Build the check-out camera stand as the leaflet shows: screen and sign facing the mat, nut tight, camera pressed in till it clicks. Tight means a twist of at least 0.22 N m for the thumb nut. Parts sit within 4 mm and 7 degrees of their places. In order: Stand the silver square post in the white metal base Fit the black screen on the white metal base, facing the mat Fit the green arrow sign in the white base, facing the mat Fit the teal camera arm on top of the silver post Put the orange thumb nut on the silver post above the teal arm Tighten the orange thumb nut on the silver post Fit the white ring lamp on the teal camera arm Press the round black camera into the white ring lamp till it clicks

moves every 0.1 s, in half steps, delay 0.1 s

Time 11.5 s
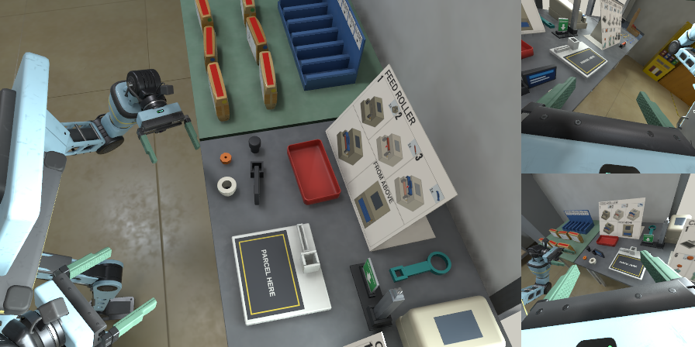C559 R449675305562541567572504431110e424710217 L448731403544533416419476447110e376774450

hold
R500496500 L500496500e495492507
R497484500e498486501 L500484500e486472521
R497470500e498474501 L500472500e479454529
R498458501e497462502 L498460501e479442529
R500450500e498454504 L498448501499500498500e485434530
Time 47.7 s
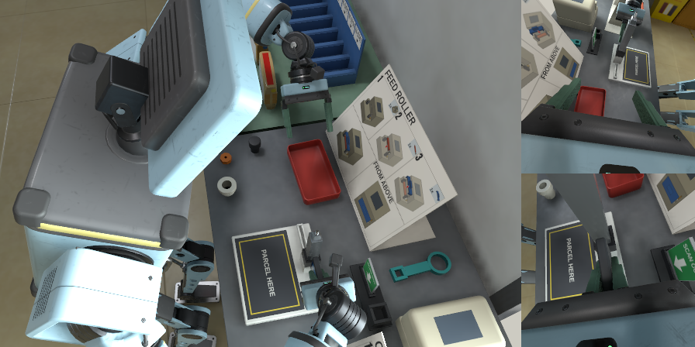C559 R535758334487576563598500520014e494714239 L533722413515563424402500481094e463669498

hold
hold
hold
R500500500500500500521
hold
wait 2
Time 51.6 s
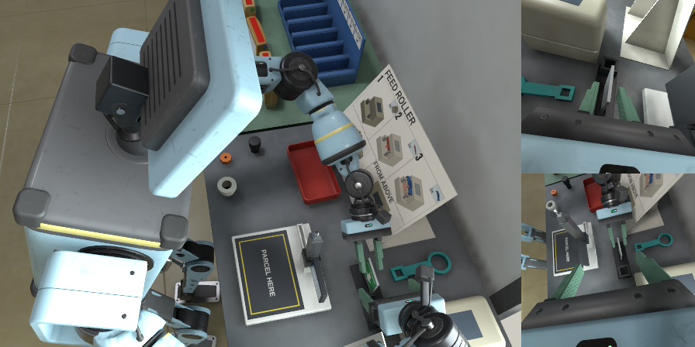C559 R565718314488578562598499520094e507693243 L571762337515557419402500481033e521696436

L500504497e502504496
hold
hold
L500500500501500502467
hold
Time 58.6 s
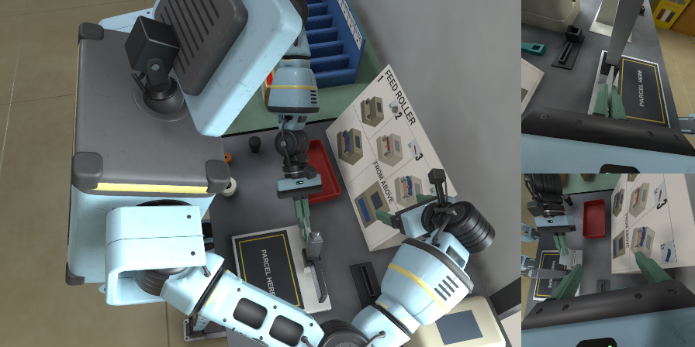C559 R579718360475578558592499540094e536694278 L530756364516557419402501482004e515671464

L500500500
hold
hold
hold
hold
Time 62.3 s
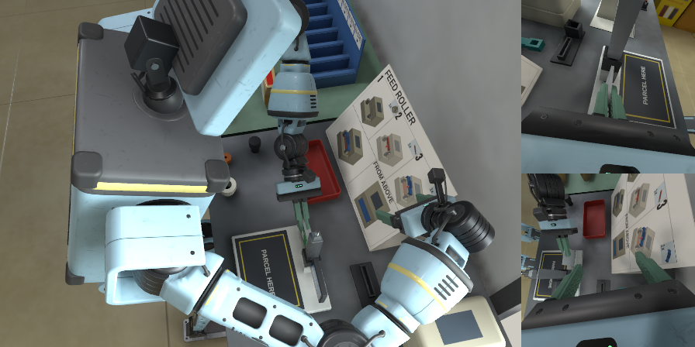C559 R578718360475578558592499540094e536694278 L530759364516558420402502481004e516674463

L502516496
L500500497
hold
hold
hold
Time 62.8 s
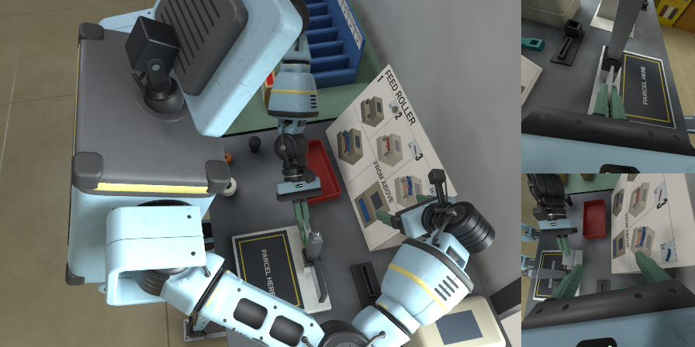C559 R579718360475578558592499540094e536694278 L530759364516559421402502481004e516673462

hold
hold
L502502496500500500524
hold
hold
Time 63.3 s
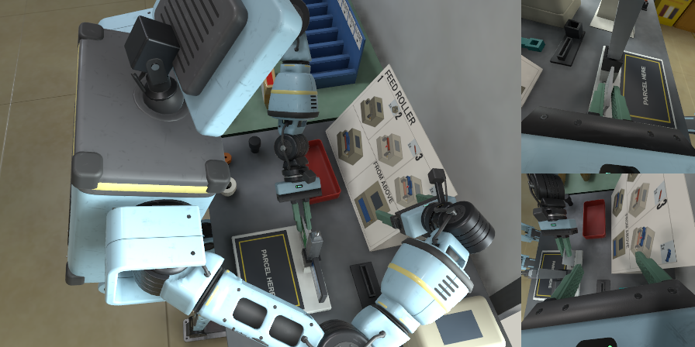C559 R579718360475578558592499540094e536694278 L530759363516559421402502481021e516673462

hold
hold
hold
R511516494492516503472 L497484512
R523534490485534507500 L495466527500500500540
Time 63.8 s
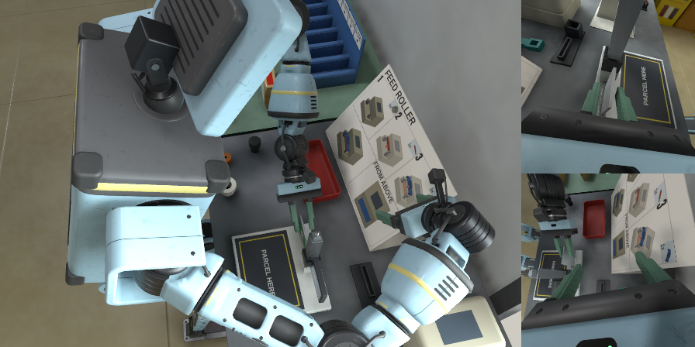C559 R580720359477579557593501536087e536694278 L530758364516558421402502481028e516672463

R532550485479552512500 L499450541500500500540
R538564480473566514500 L506440553500500500540
R541572475468574515500 L524436563500500500540
R545574473467578516500 L538440564500502500528
R545574473467580516500 L540450560
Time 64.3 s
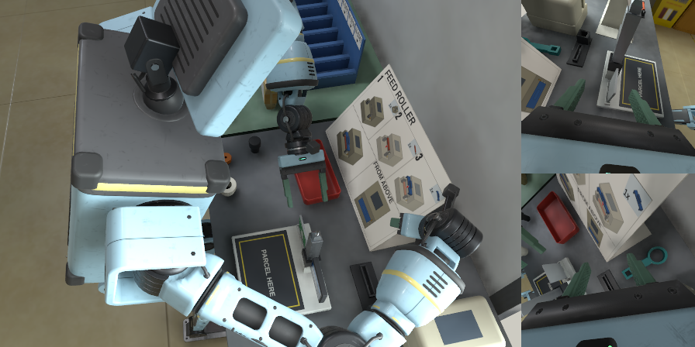C559 R590737354498591542595515473066e536695277 L534742379516559421402502481093e506664481

R543574471467578516500 L535460551
R541574471467578516500 L526468536
R538574470467578516500 L517478522
R535566473470572513500 L509490511
R528556478474562513500
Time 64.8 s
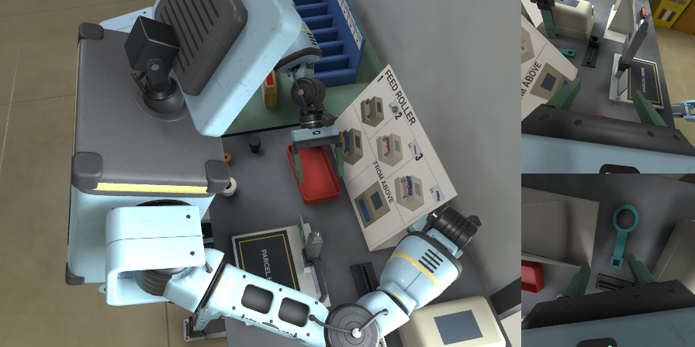C559 R601757346504599511550508414066e540697290 L540735388516559421402502482093e499666491

R520540484480546510500 L500500500
R511526489487530505500 L500500500
R506512495494514502500
hold
hold
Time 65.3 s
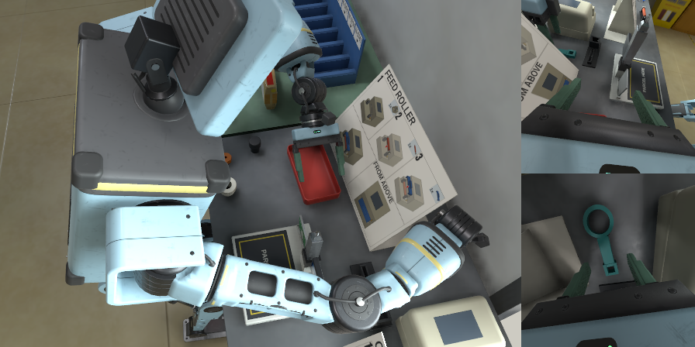C559 R604763343500600500526500404066e542698299 L540735388516559421402502482093e498666491

hold
hold
R498516501
R495534504499500498480
R492548503
R494552502
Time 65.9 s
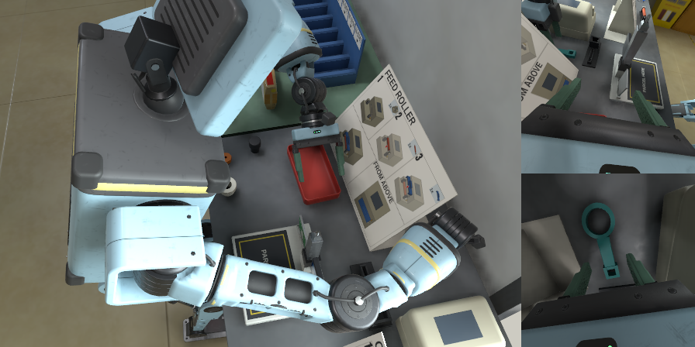C559 R603769344501600500526500404049e541701300 L540735388516559421402502481093e498666491

R497552502
R497546502
R498534501500498500500
R500522500
R500510500
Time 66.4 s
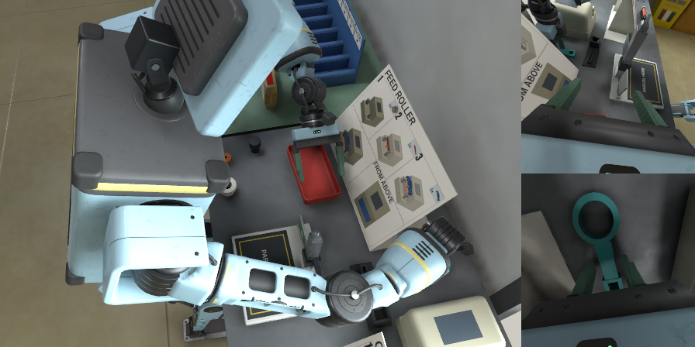C559 R603780344500600500527500404046e540705304 L540735388516559421402502482093e498666491

hold
hold
R502500499500500500460
R502500499500500500460
R500500500500500500460
hold
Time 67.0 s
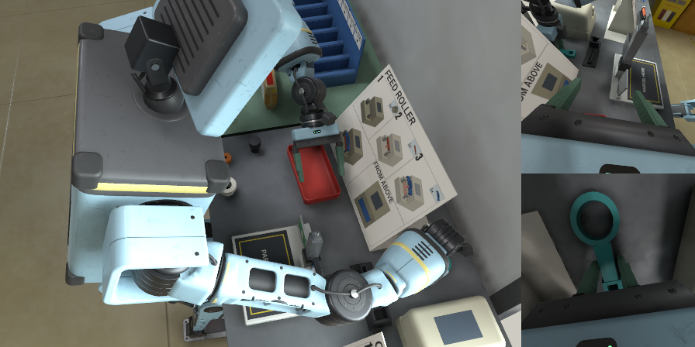C559 R603780344500600500527500404026e540706304 L540735388516559421402502482093e498666491

hold
hold
R500488500
R500468497500496500500
R498442491500482500500
R496424482500460500500
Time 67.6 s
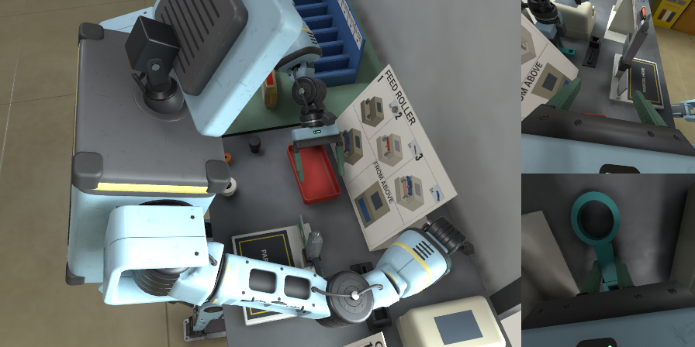C559 R603776344501600500530500405025e540703300 L540735388516559421402502482093e498666491

R496410472500444500500
R494404469501432502500
R494402467501426502500
R494400467500424500500
R494400467498426501500
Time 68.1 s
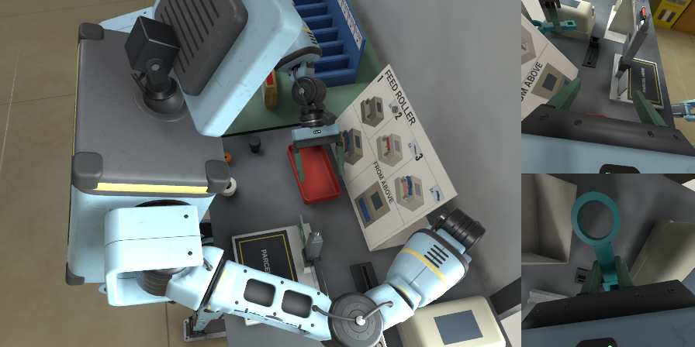C559 R602750336501600500579500438025e540690287 L540735388516559421402502482093e498666491

R493400465498426501500
R493402465500426500500
R493402465500424500500
R494404467500426500500
R494404467501428502500
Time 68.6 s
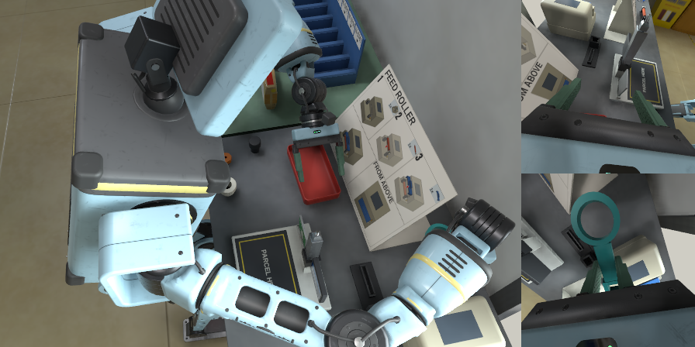C559 R600723326501600500600499505025e539678278 L540735388516559421402502482093e498666491

R495414471498434501500
R496430475498446501500
R498454484500464500500
R499480493500484500500
hold
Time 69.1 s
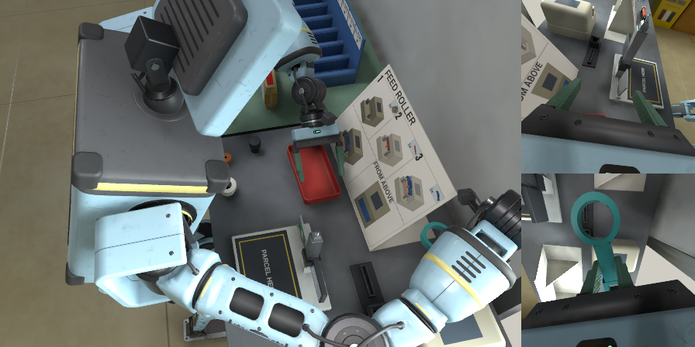C559 R599705320500600500586500551025e538670277 L540735388516559421402502482093e498666491

hold
hold
B499501500
B494505500
B488510500
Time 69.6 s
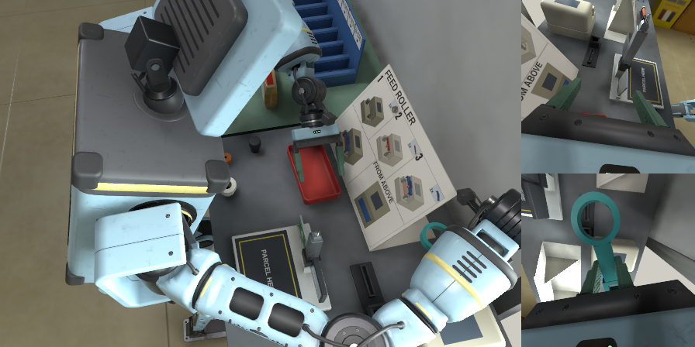C559 R599705320500600500586500551025e538670277 L540735388516559421402502482093e498666491

B482515500
B476520500
B471524500
B467528500
B464531500
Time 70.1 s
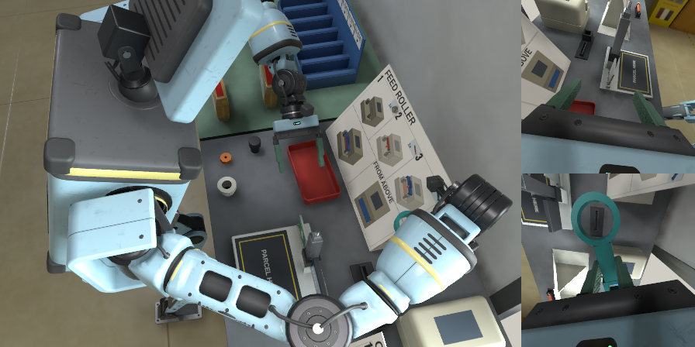C559 R582705329500600500586500551025e521670286 L524735397516559421402502482093e482666500

B461533500
B458534500
B457536500
B457536500
B457536500
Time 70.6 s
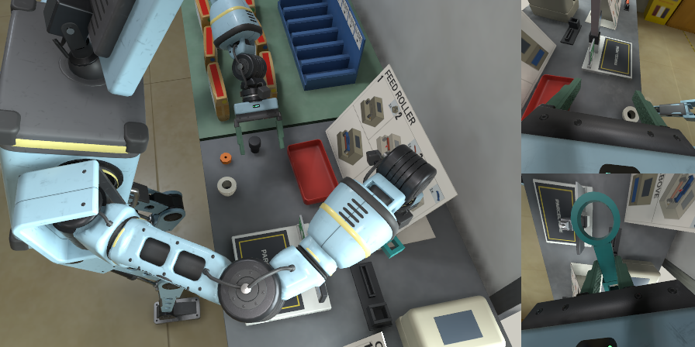C559 R555705343500600500586500551025e495670300 L497735412516559421402502482093e455666515

B459534500
B462532499
B465530499
B469527500
B473523500
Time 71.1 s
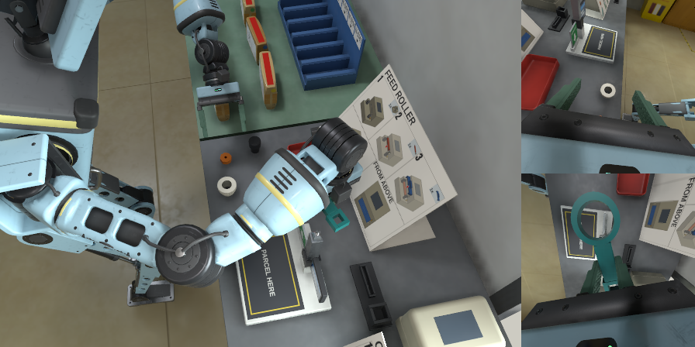C559 R532704356500600500586500551025e471670313 L473735425516559421402502482093e432666528

B478518500
B483514500
B489509500
hold
hold
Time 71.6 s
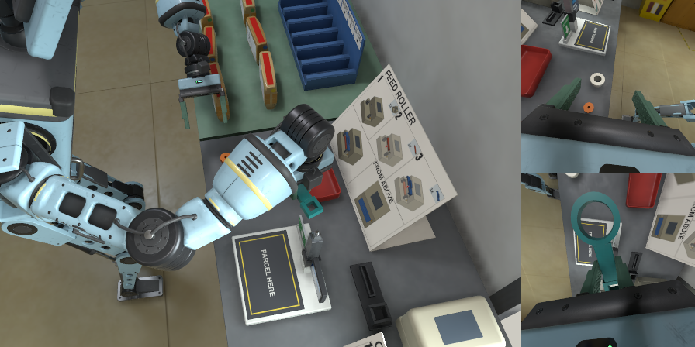C559 R522704361500600500586500551025e462670318 L464735430516558420402502482093e423666533

hold
hold
hold
hold
R500500500
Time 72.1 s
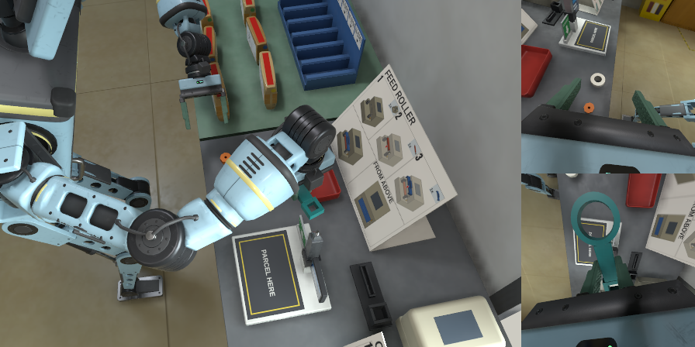C559 R523705361500600500586500551025e462670318 L465735429516559421402502482093e423666532

hold
hold
hold
R498504491500480500500
R498510478500456500500
R497516467500436500500
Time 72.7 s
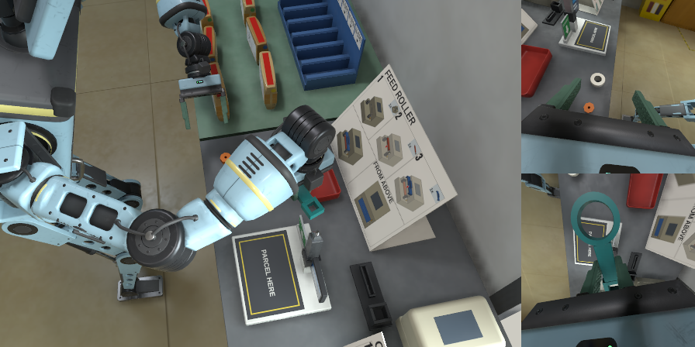C559 R523705359500600500580500560025e461671316 L465735429516559421402502482093e423666532

R495520458500420500500
R494522454500408500500
R494522454500406500500
R495524458500414500500
R496524462500426500500
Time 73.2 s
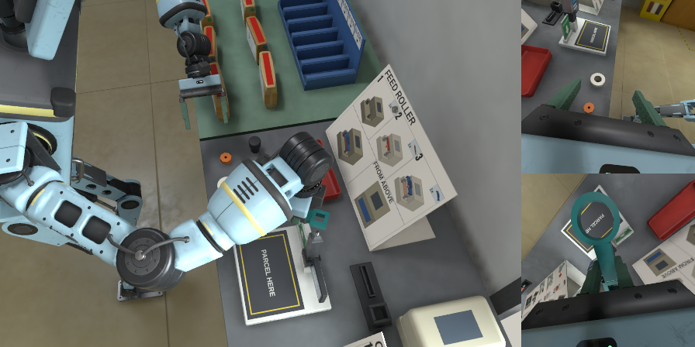C559 R521711348500600500513500599025e457674308 L465735429516559421402502482093e423666532

R497528477500452500500
R499528488500476500500
R500518497
hold
hold
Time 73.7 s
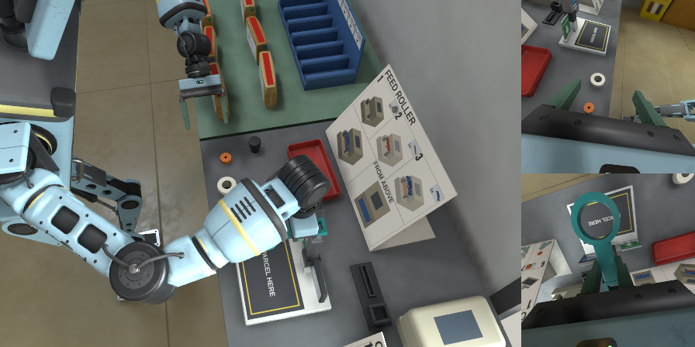C559 R521717343500600500482500598025e455676306 L465735429516559421402502482093e423666532

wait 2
R500502500500498500500
R500506500
R500510500
R500512500499500498500
R500512500
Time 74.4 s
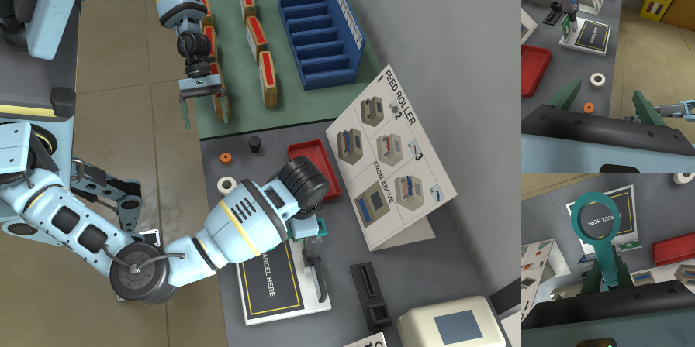C559 R521719343500600500481500598025e455677305 L465735429516559421402502482093e423666532

R500510500
R500510500
R500510500
R500510500
R500512500
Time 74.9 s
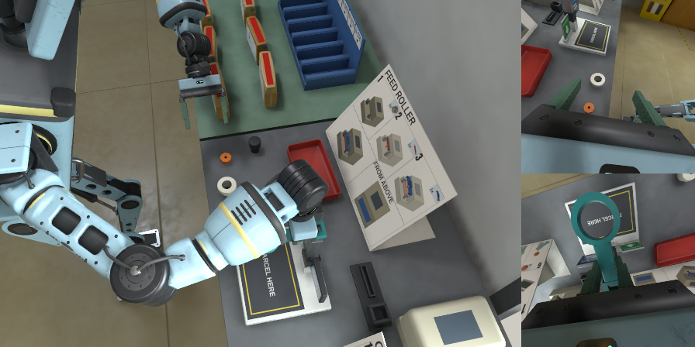C559 R521722343500600499481501598025e455678305 L465735429516559421402502482093e423666532

R500512500
R500510500
R500510500
R500510500
R500510500
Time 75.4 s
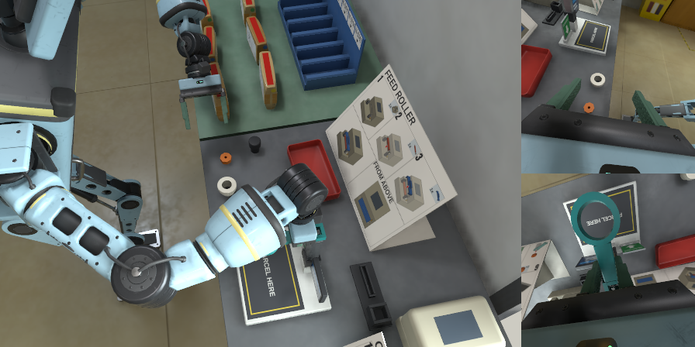C559 R521725343500600499481501598025e455679305 L465735429516559421402502482093e423666532

R500512500
R500512500
R500510500
R500506500
hold
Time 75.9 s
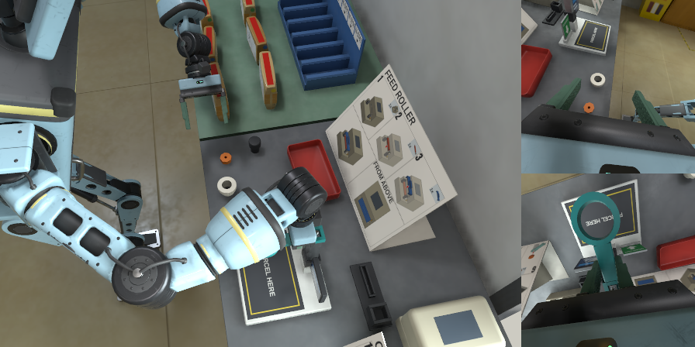C559 R521728343500600499481501598025e455681305 L465735429516559421402502482093e423666532

hold
R500500500500498500521
hold
hold
hold
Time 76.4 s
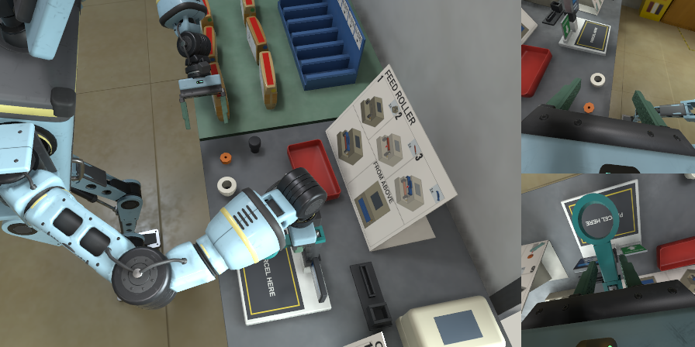C559 R521728343500600499480501598046e455681305 L465735429516559421402502482093e423666532

hold
hold
R500480500 L494500522
R498458504500500500522 L490500549
R485450527 L487500574
R472460552500498500500 L482500588
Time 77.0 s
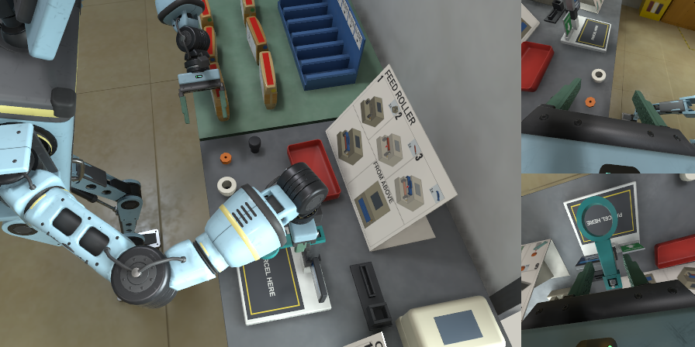C559 R520721346501600500480501598067e455678305 L463735439516559421402502482093e415669540

R463482572500496500500 L482498590
R455504586501496502500e510500515 L483500582
R454524587501496502500 L489502560
R456538583500496500500 L495500539
R457548582500494500500 L498500520
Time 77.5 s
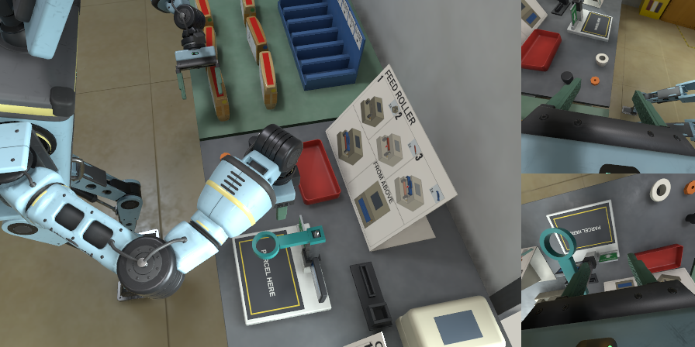C559 R509722365501600500477500597068e457678309 L459735457516559421402502482093e400674551

R459550581501494502500 L499500506
R458552579501496502500
R456554580500496500500
R459552581500496500500
R461552579501496502500
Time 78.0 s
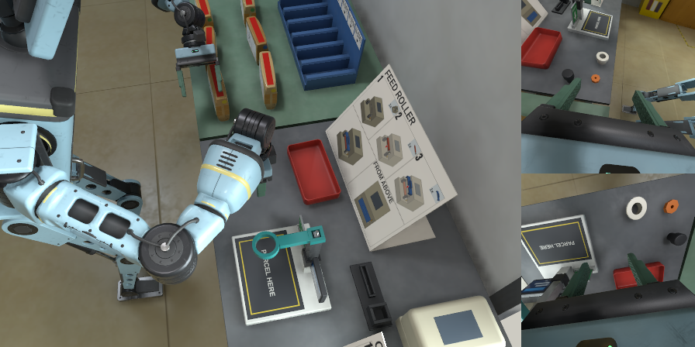C559 R496738390500600500472501596068e462687321 L459735459516559421402502482093e398674552

R459552581501494502500
R458554579500494500500
R458552579502496499500
R458552579502496499500
R458552579500496500500
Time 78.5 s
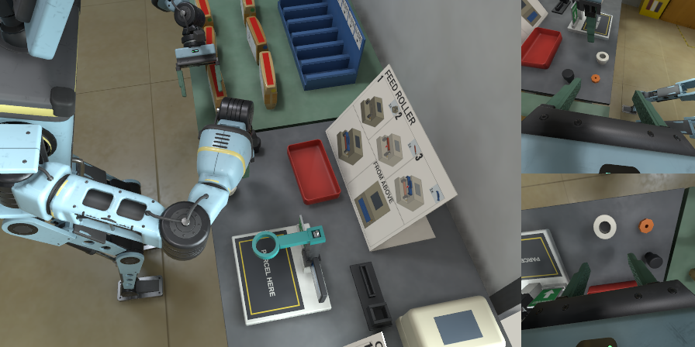C559 R485752412500600500468500595068e466696337 L459735459516559421402502482093e398674552

R459552578500496500500
R463546570500496500500
R469538560500496500500
R476528544
R485518527503498500500
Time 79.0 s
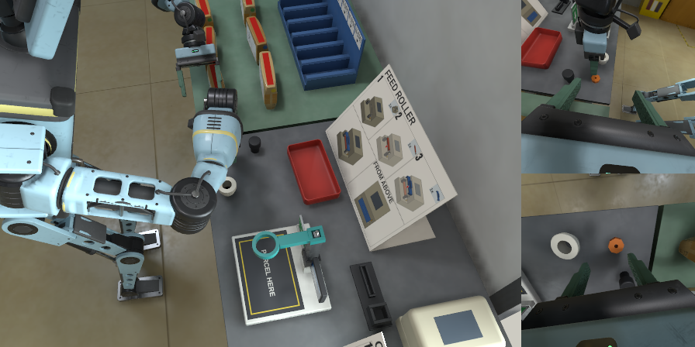C559 R476763428500600500465500594068e465702351 L459735459516559421402502482093e398674552

R493508513
R498504504
R500500500500500500500
R500500500
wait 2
R497520500499480498500
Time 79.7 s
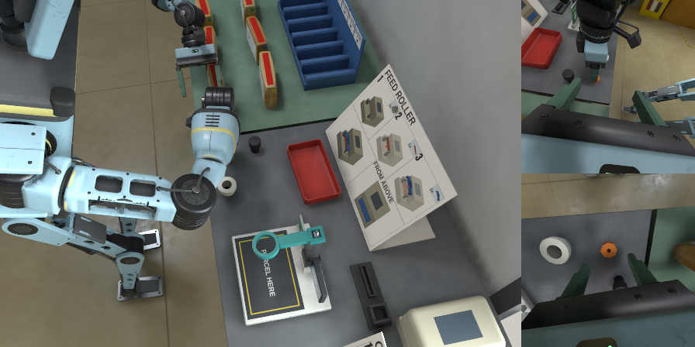C559 R474765431500600501464499593068e465704354 L459735459516559421402502482093e398674552

R496540501499464498485
R494554502498464501500
R496556501500472500500
R497546500500484500500
R499530498500494500500
